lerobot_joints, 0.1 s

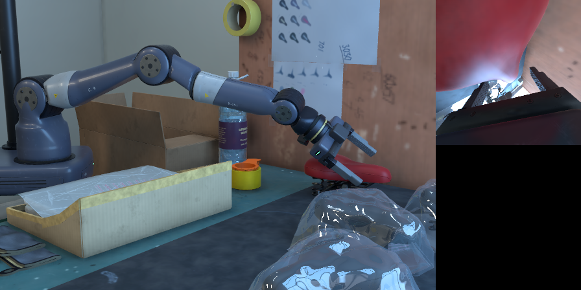R joints 22 80 20 19 29 16, 864 -288 875, 78 -15 -61, 52 69 50, 92. Torso joints 456. Camera 461 -1511 1186, 5 98 -21, 100 -5 -1
{"j1.pos": 22.0, "j2.pos": 80.2, "j3.pos": 20.3, "j4.pos": 18.8, "j5.pos": 28.6, "j6.pos": 15.7, "grip.pos": 84, "t1.pos": 456.0}

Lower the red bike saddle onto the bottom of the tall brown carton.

{"j1.pos": 21.8, "j2.pos": 84.4, "j3.pos": 13.2, "j4.pos": 17.0, "j5.pos": 31.1, "j6.pos": 17.8, "grip.pos": 84, "t1.pos": 456.0}
